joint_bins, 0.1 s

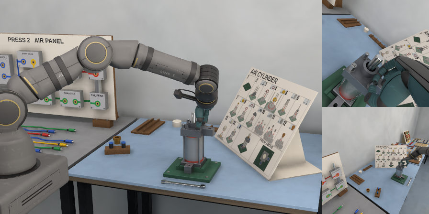R joints 44 58 -20 56 59 66 -78, 477 -383 948, -1 17 -98, 100 7 0, 1, tips 15 28 90, 16 47 91, 5 37 60. Torso joints 581. Base. Camera -849 -769 1414, 90 35 -27, 35 -94 -2

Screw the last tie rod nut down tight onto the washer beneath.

122 116 125 149 133 109 138 0 128 128 128 128 128 128 128 128 127 128 128 128 128
